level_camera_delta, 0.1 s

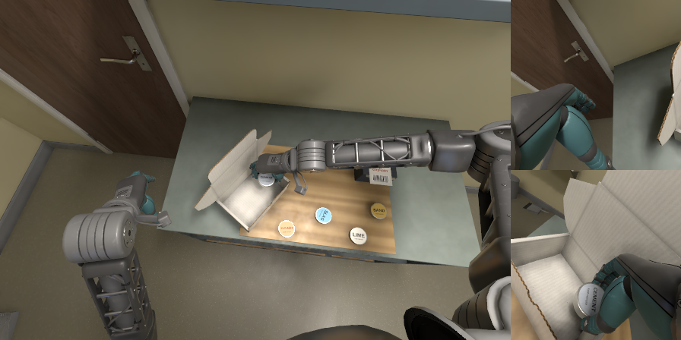R 39 701 253, 0 100 0, -95 0 30, 50, tips 16 13 125, 24 79 126, 6 78 125, -10 43 56. L -253 541 134, 0 100 0, 36 0 -93, 96, tips 15 12 123, 21 -106 124, 4 -106 125, -13 -107 122. Base. Camera 814, 0 93 37, 100 0 0

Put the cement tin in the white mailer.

R499539501500500500485t502514499i498489498m500497499r500500500 L500500500 B500500500
